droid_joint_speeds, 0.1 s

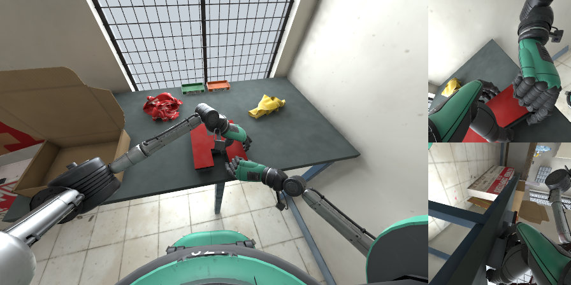R joints -18 41 -15 124 67 -26 -113, 404 -123 15, 85 12 -51, -13 99 1, 46, tips 15 5 124, 15 89 125, 6 43 74, -10 40 66, -21 40 59. L joints 54 13 -64 86 63 -64 -26, 450 -115 41, 0 -1 -100, -12 99 -1, 78, tips 15 -1 124, 20 -93 125, 4 -95 125, -13 -97 122, -27 -87 110. Torso joints 256. Base. Head -4 46. Camera 127 -6 521, 61 -5 -79, -7 -100 1

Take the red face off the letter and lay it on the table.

[0.00, 0.00, 0.00, 0.00, 0.00, 0.00, 0.00, 0.60, 0.000, 0.010, 0.001, 0.000, -0.019, 0.001, 0.000, 0.000, 0.000, 0.000, 0.000, 0.000, 0.000, 0.000, 0.000, 0.00, 0.00, 0.00, 0.00, 0.00, 0.00, 0.00, 0.29, 0.000, -0.013, 0.000, 0.005, -0.017, 0.000, 0.000, 0.015, 0.000, 0.000, 0.012, 0.000, 0.000, 0.000, 0.000, 0.000, 0.000, 0.000, 0.00, 0.00, 0.00]
